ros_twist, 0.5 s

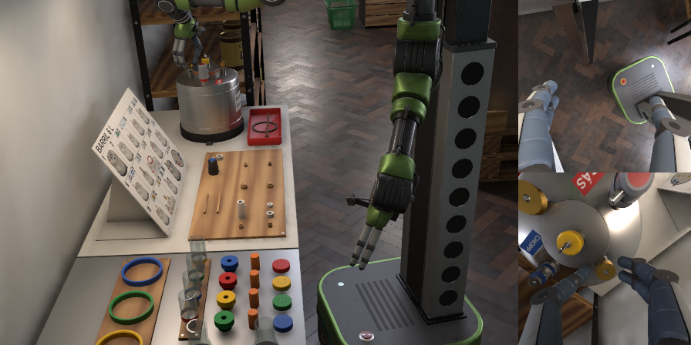R 573 -496 251, 5 5 -100, 75 66 7, 37, tips 0 -27 145, 12 27 147, -12 27 147. L 240 339 12, 21 -27 -94, -52 -84 12, 126, tips 0 75 145, 12 -74 147, -12 -74 147. Base. Camera 670 1498 868, -14 -87 -47, -98 19 -6

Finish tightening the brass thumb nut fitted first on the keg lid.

right_twist: {linear: {x: 0.005, y: -0.001, z: 0.006}, angular: {x: 0.00, y: -0.01, z: 1.41}}
right_gripper: {position: 0.037}
right_thumb: {thumb_x: 0.000, thumb_y: 0.000, thumb_z: 0.000}
right_index: {index_x: 0.000, index_y: 0.000, index_z: 0.000}
right_middle: {middle_x: 0.000, middle_y: 0.000, middle_z: 0.000}
left_twist: {linear: {x: 0.000, y: 0.000, z: 0.000}, angular: {x: 0.00, y: 0.00, z: 0.00}}
left_gripper: {position: 0.126}
left_thumb: {thumb_x: 0.000, thumb_y: 0.000, thumb_z: 0.000}
left_index: {index_x: 0.000, index_y: 0.000, index_z: 0.000}
left_middle: {middle_x: 0.000, middle_y: 0.000, middle_z: 0.000}
cmd_vel: {linear: {x: 0.000, y: 0.000}, angular: {z: 0.000}}
